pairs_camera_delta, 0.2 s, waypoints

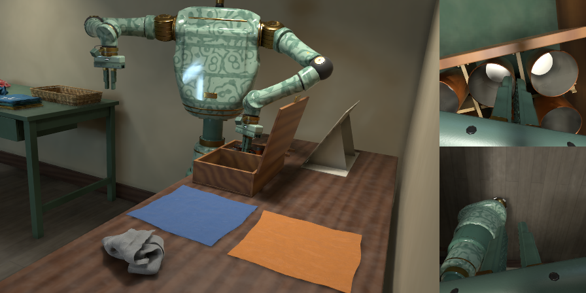R -440 -242 1516, -6 96 28, -98 -10 15, 16. L 104 24 1540, -15 97 20, -62 -26 74, 5. Base. Camera 516, 7 -96 -28

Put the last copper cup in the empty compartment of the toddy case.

R: position x=+0 y=+0 z=+0 | L: position x=+1 y=+0 z=+0 grip=+15 | base forward=+0 left=+0 turn_left=+0.0
